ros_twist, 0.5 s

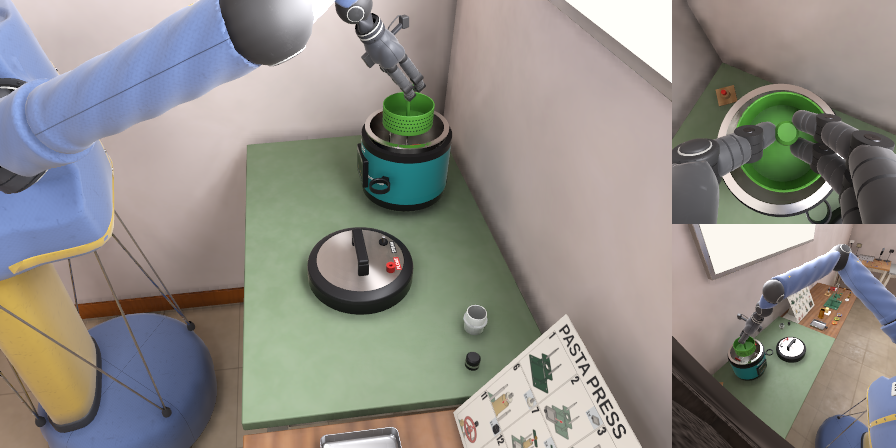R 905 -86 312, 54 9 -83, 16 -99 1, 13, tips 0 -18 176, 15 17 178, -15 17 177. Base. Camera 392 -1173 916, 21 72 -66, 95 -31 -3

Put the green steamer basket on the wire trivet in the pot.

twist: {linear: {x: 0.001, y: 0.000, z: -0.135}, angular: {x: 0.00, y: 0.00, z: 0.00}}
gripper: {position: 0.000}
thumb: {thumb_x: 0.000, thumb_y: 0.000, thumb_z: 0.000}
index: {index_x: 0.000, index_y: 0.000, index_z: 0.000}
middle: {middle_x: 0.000, middle_y: 0.000, middle_z: 0.000}
cmd_vel: {linear: {x: 0.000, y: 0.000}, angular: {z: 0.000}}
